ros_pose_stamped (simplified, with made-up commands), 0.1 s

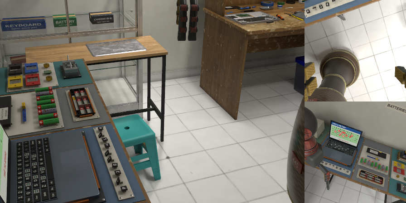R 466 -230 350, 0 0 -100, 0 -100 0, 132. Base. Camera 596 674 628, -5 -88 -47, -100 5 1
pose: {position: {x: 0.4661, y: -0.2304, z: 0.3500}, orientation: {x: -1.000, y: 0.000, z: 0.001, w: 0.000}}
gripper: {position: 0.1320}
base: {forward: 0.0000, left: 0.0000, turn_left: 0.000}

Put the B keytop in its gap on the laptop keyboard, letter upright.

pose: {position: {x: 0.4640, y: -0.2274, z: 0.3518}, orientation: {x: -1.000, y: 0.000, z: 0.001, w: 0.000}}
base: {forward: 0.0070, left: -0.0059, turn_left: 0.010}
